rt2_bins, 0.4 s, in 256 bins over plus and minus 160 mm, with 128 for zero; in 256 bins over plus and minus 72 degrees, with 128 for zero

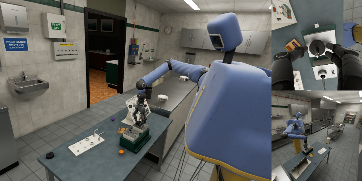R 565 -353 172, 0 0 -100, -88 47 0, 57, tips 0 -41 177, 15 39 178, -15 39 178. Base. Camera 250 842 921, 28 -90 -34, -94 -32 8

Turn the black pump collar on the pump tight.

0 128 129 128 128 128 203 160 128 128 128 128 128 128 128 128 128 128 128 128
